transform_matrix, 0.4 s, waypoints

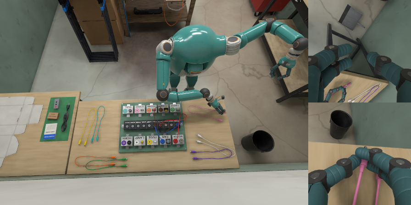R 451 204 874, 39 72 -58, 89 -12 44, 0, tips 0 -6 143, 12 2 144, -12 16 147. L 277 542 1063, 33 -1 -94, 81 51 28, 21, tips 0 19 146, 12 -18 147, -12 -18 147. Base. Camera 802 -335 1951, -38 1 -93, 4 100 -1
right matrix: -0.251 0.888 0.385 0.451 0.688 -0.117 0.717 0.204 0.681 0.444 -0.581 0.874; gripper: 0.000; thumb: 0.000 -0.006 0.143; index: 0.012 0.002 0.144; middle: -0.012 0.016 0.147
left matrix: -0.474 0.815 0.334 0.277 0.862 0.506 -0.012 0.542 -0.179 0.283 -0.942 1.063; gripper: 0.021; thumb: 0.000 0.019 0.146; index: 0.012 -0.018 0.147; middle: -0.012 -0.018 0.147
base: 0.000 0.000 0.000

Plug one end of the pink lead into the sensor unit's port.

right matrix: -0.251 0.888 0.385 0.451 0.687 -0.117 0.717 0.204 0.682 0.445 -0.581 0.886; thumb: 0.000 -0.002 0.142; index: 0.012 0.000 0.143; middle: -0.012 0.007 0.144
left matrix: -0.473 0.815 0.334 0.277 0.863 0.506 -0.012 0.542 -0.179 0.282 -0.943 1.063; index: 0.012 -0.019 0.147
